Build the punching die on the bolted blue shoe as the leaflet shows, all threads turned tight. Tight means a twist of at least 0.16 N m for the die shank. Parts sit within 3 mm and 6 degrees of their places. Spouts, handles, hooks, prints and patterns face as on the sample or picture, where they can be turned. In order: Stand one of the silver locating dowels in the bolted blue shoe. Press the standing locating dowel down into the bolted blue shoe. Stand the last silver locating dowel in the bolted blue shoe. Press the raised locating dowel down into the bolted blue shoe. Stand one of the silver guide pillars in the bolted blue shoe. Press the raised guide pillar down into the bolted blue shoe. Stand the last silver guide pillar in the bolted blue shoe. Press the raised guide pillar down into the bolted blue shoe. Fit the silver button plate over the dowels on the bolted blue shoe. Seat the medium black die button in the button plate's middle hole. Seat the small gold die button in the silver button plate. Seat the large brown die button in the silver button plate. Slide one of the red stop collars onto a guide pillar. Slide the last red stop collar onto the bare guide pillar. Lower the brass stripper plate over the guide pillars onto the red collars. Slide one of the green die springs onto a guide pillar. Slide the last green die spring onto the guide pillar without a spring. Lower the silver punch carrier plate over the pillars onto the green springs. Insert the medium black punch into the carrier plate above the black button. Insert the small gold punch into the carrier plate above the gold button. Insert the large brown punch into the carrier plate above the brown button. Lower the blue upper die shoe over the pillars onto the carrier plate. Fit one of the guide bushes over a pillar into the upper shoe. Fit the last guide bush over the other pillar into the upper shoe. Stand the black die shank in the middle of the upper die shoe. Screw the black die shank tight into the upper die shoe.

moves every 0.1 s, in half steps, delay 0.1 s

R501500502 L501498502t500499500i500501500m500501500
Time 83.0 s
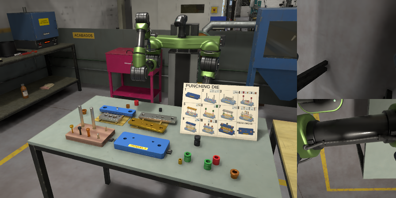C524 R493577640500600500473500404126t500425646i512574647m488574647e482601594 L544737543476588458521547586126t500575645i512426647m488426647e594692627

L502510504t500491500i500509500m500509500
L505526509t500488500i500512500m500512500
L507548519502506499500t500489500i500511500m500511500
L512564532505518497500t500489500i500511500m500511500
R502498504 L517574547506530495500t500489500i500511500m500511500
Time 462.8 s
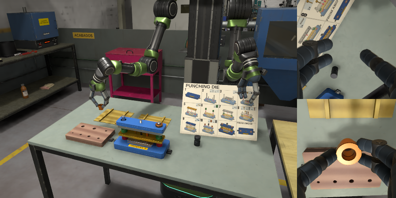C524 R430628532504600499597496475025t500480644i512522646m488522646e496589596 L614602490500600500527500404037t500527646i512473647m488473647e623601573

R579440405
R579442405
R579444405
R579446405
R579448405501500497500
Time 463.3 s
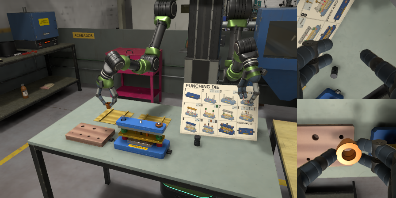C524 R446616512504600499597496475024t500480644i512522646m488522646e499582583 L614602490500600500527500404037t500527646i512473647m488473647e623601573

R579450405
R575456409
R567464420
R554474436
R541488454
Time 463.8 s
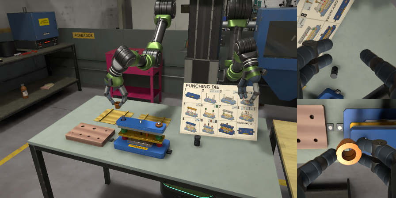C524 R461607493505600500597495475024t500480644i512522646m488522646e503571568 L614602490500600500527500404037t500527646i512473647m488473647e623601573

R525496471t500528487
R516500487
hold
R501498502
R499498503
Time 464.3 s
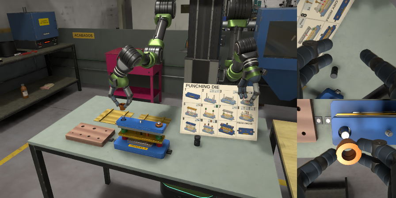C524 R467606486505600499597495475025t500480644i512522646m488522646e505566564 L614602490500600500527500404037t500527646i512473647m488473647e623601573

hold
R499500503
R500514504
R499528507
R498540510499500498500
R498542510
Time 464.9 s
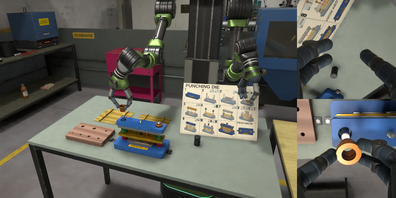C524 R467609486505600499597495475025t500480644i512522646m488522646e505567564 L614602490500600500527500404037t500527646i512473647m488473647e623601573

R497536508
R498530505
R500524504
R500524504
R499524503
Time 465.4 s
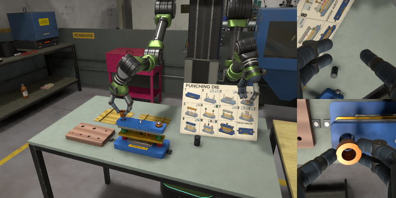C524 R467616487506600499597494475025t500480644i512522646m488522646e505569566 L614602490500600500527500404037t500527646i512473647m488473647e623601573

R499524503
R499522503t500527488i500474489m500474489
R499520503
R499518503
R500516504
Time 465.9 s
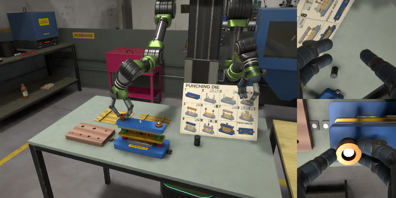C524 R467621487506600499597494475024t500480644i512522646m488522646e505569566 L614602490500600500527500404037t500527646i512473647m488473647e623601573

R500514504
R500508504
hold
hold
hold
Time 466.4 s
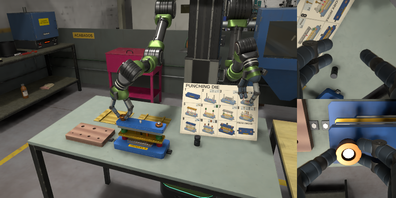C524 R467621487506600499597494475024t500480644i512521646m488521646e505569566 L614602490500600500527500404037t500527646i512473647m488473647e623601573

hold
Rt500515495i500487496m500487496
Rt500501500i500499500m500499500
Rt500499500i500501500m500501500
Rt500498500i500502500m500502500
Rt500497500i500502500m500502500
hold
Ri500501500m500501500
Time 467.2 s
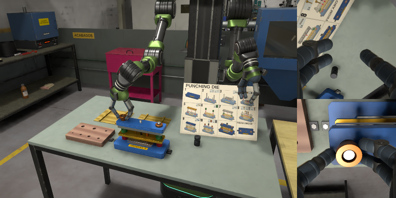C524 R467622487506600499597494475031t500476645i512525646m488525646e505569566 L614602490500600500527500404037t500527646i512473647m488473647e623601573

hold
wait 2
R501496502
R501492502t500499500
R501486502499500498500t500498500i500501500
R501484502m500501500
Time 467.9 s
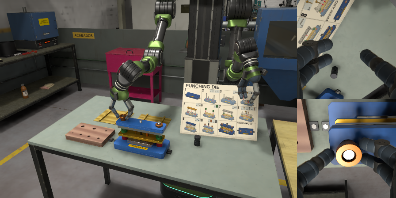C524 R467622487506600499597494475034t500475645i512525646m488526646e506569566 L614602490500600500527500404037t500527646i512473647m488473647e623601573

R501484502t500498501
R501484502
R501486502
hold
hold
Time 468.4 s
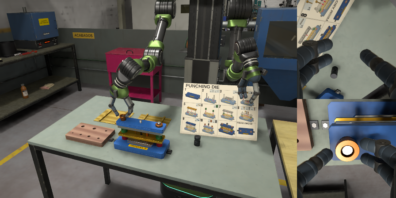C524 R467619487506600499597493475037t500472646i512526646m488526646e505569566 L614602490500600500527500404037t500527646i512473647m488473647e623601573

hold
hold
hold
hold
R498498505
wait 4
R501498502499502498500t500505500i500496500m500496500
R503498501
